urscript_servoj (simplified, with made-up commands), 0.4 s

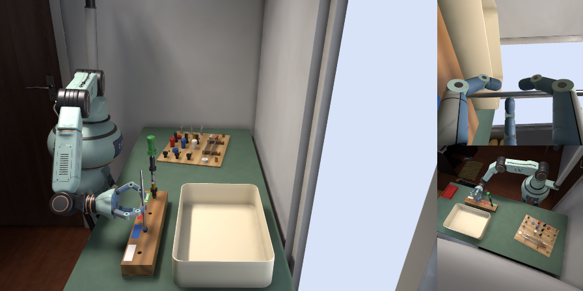R joints 80 80 63 101 88 -112, 332 -602 154, 100 1 2, -1 -53 85, 33, tips 0 -25 133, 21 12 133, -21 12 133. Torso joints 319. Base. Camera 528 -1519 776, 3 91 -41, 100 -2 3
servoj([1.3983, 1.4045, 1.0960, 1.7564, 1.5434, -1.9519])
rq_move(196)
set_thumb([0.000, -0.025, 0.133])
set_index([0.021, 0.012, 0.133])
set_middle([-0.021, 0.012, 0.133])
set_torso([0.319])
set_base([0.000, 0.000, 0.0000])

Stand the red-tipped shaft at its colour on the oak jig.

servoj([1.4732, 1.3059, 1.2454, 1.6782, 1.5637, -1.9812])
rq_move(198)
set_index([0.020, 0.012, 0.133])
set_middle([-0.020, 0.012, 0.133])
